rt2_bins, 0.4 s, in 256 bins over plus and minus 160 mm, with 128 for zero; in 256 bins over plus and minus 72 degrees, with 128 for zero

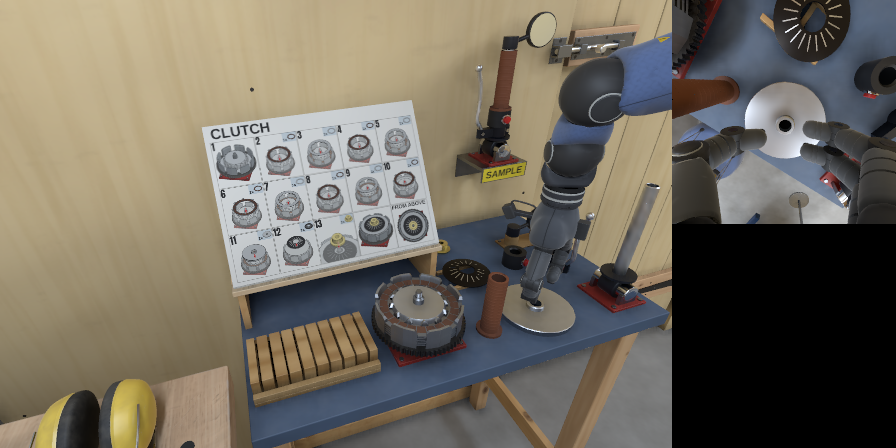R 797 -316 61, 0 0 -100, 42 -91 0, 40, tips 0 -32 159, 15 31 160, -15 31 160. Base. Camera 438 233 535, 80 -33 -50, -41 -91 -6

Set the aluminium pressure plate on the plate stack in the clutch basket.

0 126 126 110 128 128 128 188 128 128 128 128 128 128 128 128 128 128 128 128
